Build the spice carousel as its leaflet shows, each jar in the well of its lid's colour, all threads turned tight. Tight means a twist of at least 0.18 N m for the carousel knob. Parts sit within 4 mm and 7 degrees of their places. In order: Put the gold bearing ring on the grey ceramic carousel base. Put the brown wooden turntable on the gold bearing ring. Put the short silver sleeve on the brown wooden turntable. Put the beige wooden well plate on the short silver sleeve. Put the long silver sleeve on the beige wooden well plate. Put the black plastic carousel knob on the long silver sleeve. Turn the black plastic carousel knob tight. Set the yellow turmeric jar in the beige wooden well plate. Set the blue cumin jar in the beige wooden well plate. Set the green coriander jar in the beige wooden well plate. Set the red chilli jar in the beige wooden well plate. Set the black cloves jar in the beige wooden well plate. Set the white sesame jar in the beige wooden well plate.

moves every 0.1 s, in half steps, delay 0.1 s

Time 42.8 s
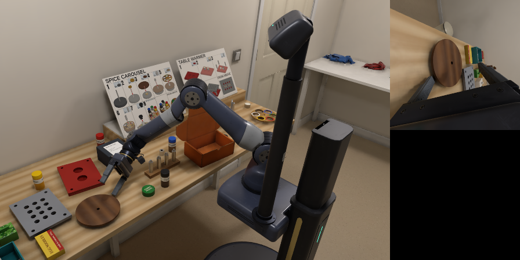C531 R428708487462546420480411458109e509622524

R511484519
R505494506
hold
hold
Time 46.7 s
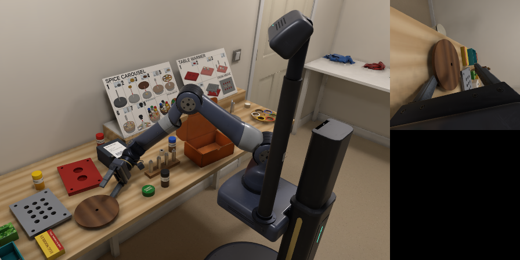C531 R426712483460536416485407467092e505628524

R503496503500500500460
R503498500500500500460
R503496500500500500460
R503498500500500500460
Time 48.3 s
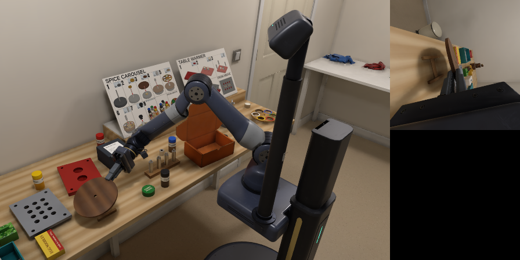C531 R429698486455535418484406469008e512617525

R568438560494520502500
R574446563497522503500
R575450565497522503500
R575456565495520504500
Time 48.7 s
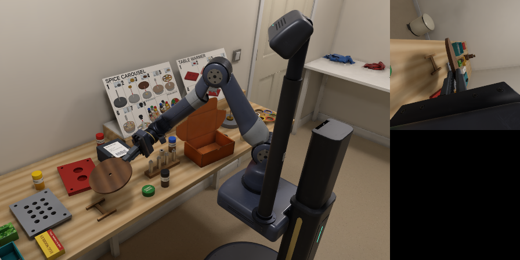C531 R445683500440531427480405476007e529601528

R576458569495522504500
R577458570495522504500
R577458570495520504500
R577458573497522505500
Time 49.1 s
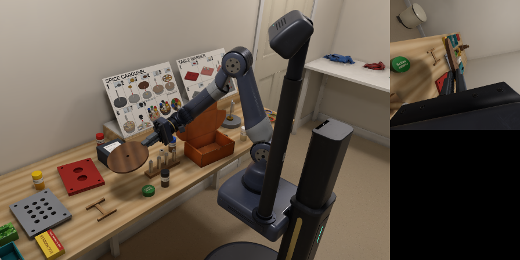C531 R459675513429528435479404481007e546591530

R576460572498522504500
R576458575497522503500
R573458574497522505500
R571460576497522505500
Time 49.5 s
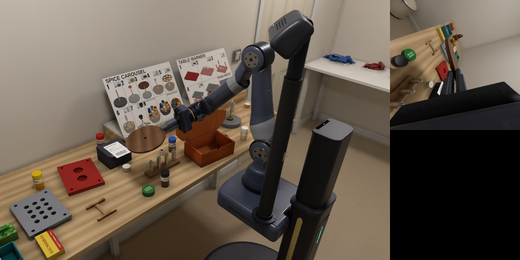C531 R478665532417524450479403488007e564585528

R573462577497522505500
R571462579498522504500
R570462583498522504500
R571464584497522505500
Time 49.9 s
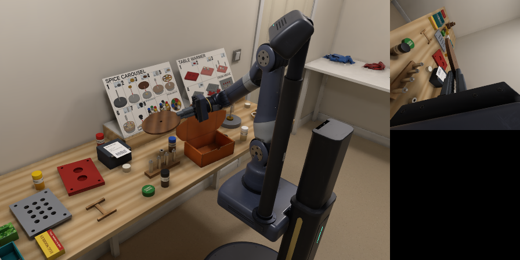C531 R493657548409521464481402492007e576583522

R569466585497522505500
R568468584500522506500
R569472588500522506500
R570476590500522506500
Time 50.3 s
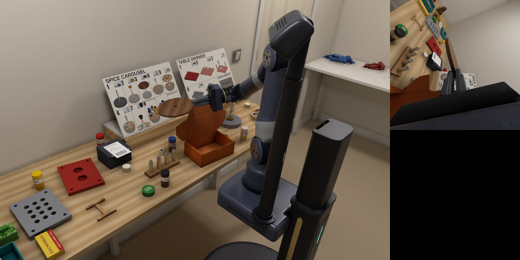C531 R509650567404517480483401496007e581582520

R570480590500522506500
R570484590500522506500
R573490590498522504500
R575494592500522506500
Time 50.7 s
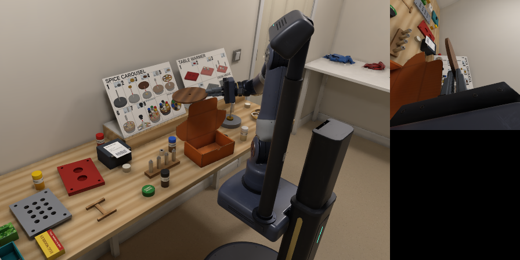C531 R524646586401513496487401499007e583583524

R575500592500522506500
R577506592500524506500
R578512589501524504500
R575516586502522506500
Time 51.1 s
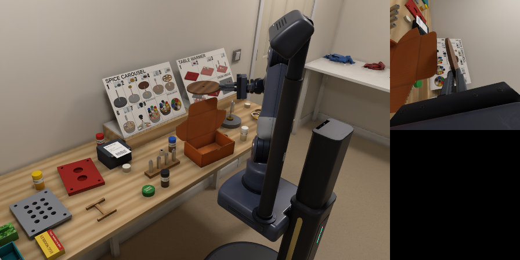C531 R541647606401510513490401502007e587585535

R575522586502522506500
R577528585501522504500
R577534582501522504500
R575540580501524504500
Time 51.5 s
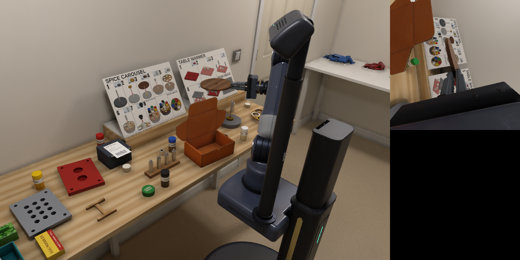C531 R555651622404507527493400502007e594590547

R571548576502524506500
R569556573502522506500
R562568565501522504500
R553582555503524503500
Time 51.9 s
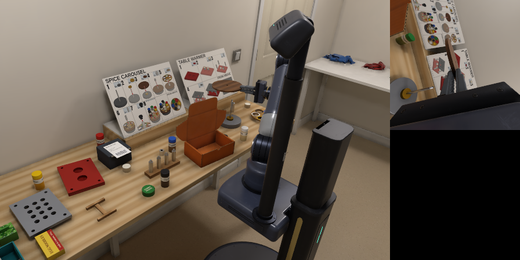C531 R571661639410503543497400501007e603598560

R539580538503522503500
R523572523501516504500
R509550511501510502500
R501520502
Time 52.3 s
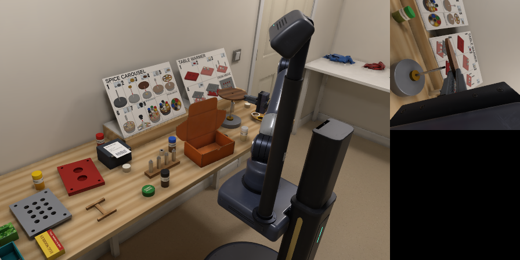C531 R580680648418500557500400501007e609609571

hold
R499498498501500502500
hold
hold
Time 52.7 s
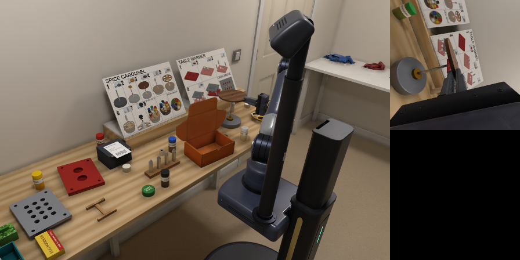C531 R580681648418500558500400500007e610610572

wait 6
R497500497
hold
hold
R499498498
hold
R499500498
R502510499
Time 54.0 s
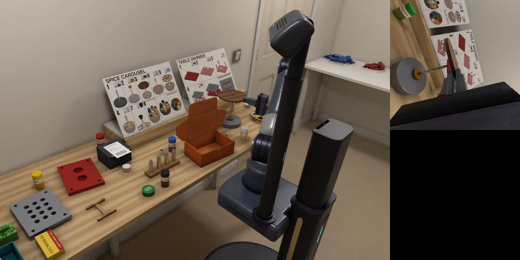C531 R580681648418500558500400500007e610610572

R503518500
R503518500
R500516500
R499518498
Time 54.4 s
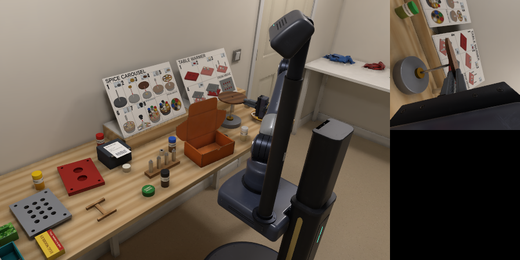C531 R580684648418500558500400500007e611613574

R499518498
R499520498
R499524498
R500536497499500498500
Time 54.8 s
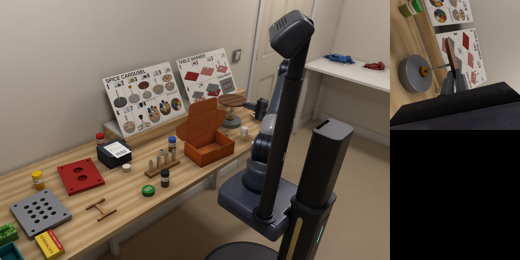C531 R580689648418500558500400500007e612616577

R500548497496500495500
R499554498493500492500
R499554498495498491500
R500552497496498493500
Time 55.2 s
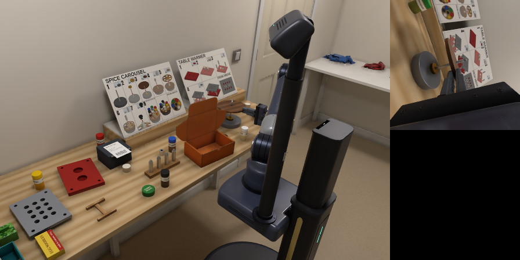C531 R580697648419503558498400502007e613621580

R500552497495500494500
R499538496
R500520497
R500508497
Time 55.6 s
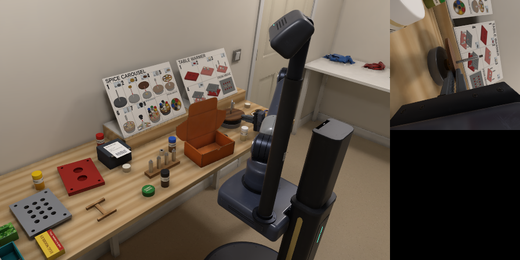C531 R580710649419509558492400506007e615627584

hold
hold
R500498497499498498540
R500498497500498500540
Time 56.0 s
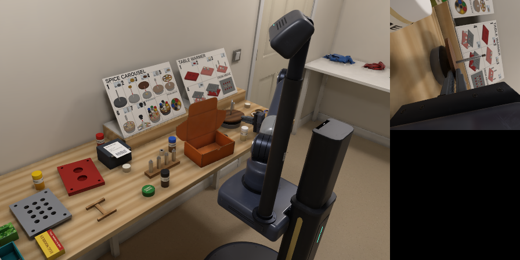C531 R580711649419510558492400506007e615628584

R499498496500500500540
R499498498500500500537
hold
hold
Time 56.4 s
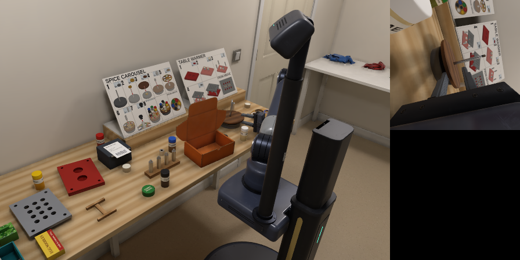C531 R580711648419510557492401506040e615628584

hold
hold
R503498497
R519494486
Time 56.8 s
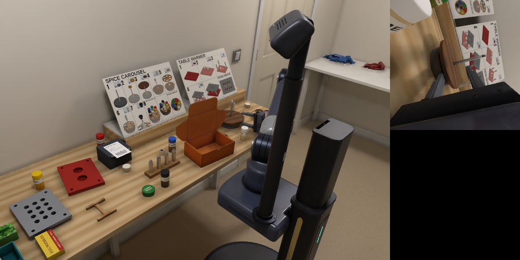C531 R580711648419510557492401506054e615628584

R533486471502500499500
R525464459502496493500
R506444452502490487500
R487432442503484482500
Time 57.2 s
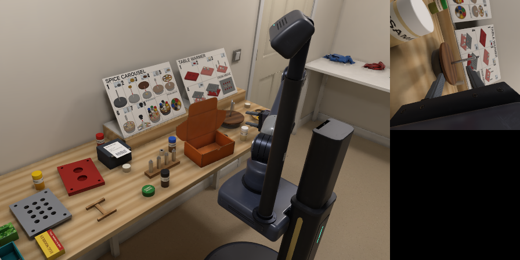C531 R585705642418512556488401505054e618623580

R469430431501478480500
R456434422501476480500
R446444420503474482500
R438452416503472482500
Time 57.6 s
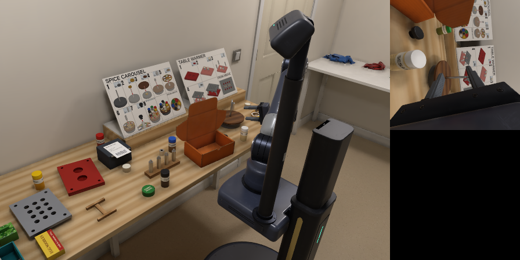C531 R578691626413524543473404500054e612605566

R432458416500470482500
R429464413500468482500
R431472412503468482500
R432476410505466482500
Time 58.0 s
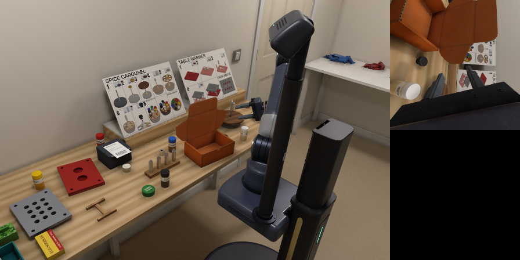C531 R564682608410536524461408492054e600593552

R434480409504464480500
R436486405506460479500
R437488404508458479500
R441490402510454478500
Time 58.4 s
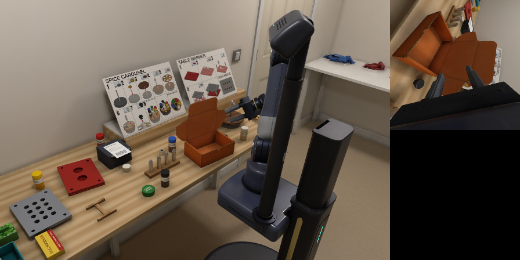C531 R549679587413550501451416475054e590585536

R444494400511450480500
R447498397514444477500
R453502400517440477500
R458504406518436479500
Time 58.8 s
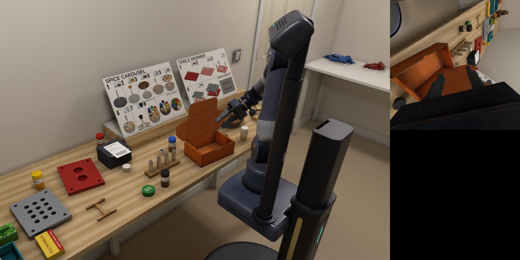C531 R539678568425563479451427453054e583582520

R463504415520434477500
R466506431521434479500
R467508444521434482500
R463508458522434483500
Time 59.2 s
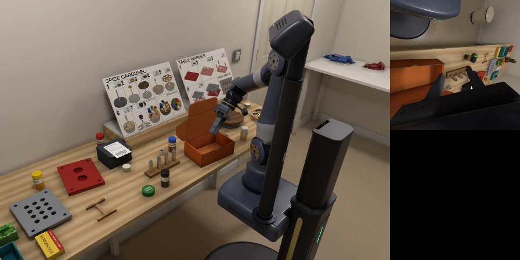C531 R530680547457580459475446420054e584582510

R458510470524434482500
R447514488527436482500
R435516504528440483500
R419520517529442485500
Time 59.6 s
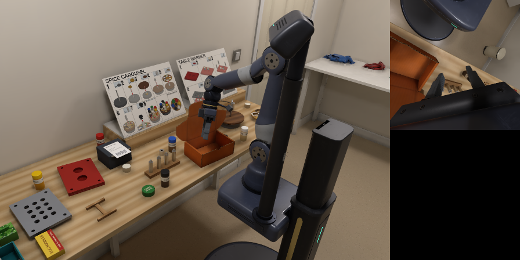C531 R521682542486591461507462408054e580582515

R409524529529450488500
R404528536529458491500
R405532540529464493500
R408536543526470493500
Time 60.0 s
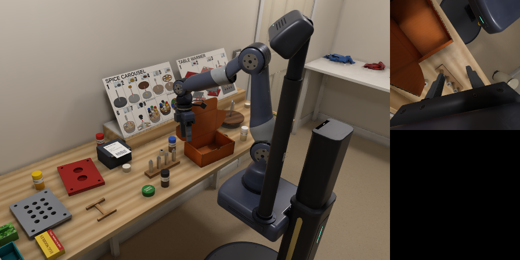C531 R499688548509598485544482412054e561586524

R412540545526474493500
R417550548526478493500
R426558552523482493500
R442568556521484490500
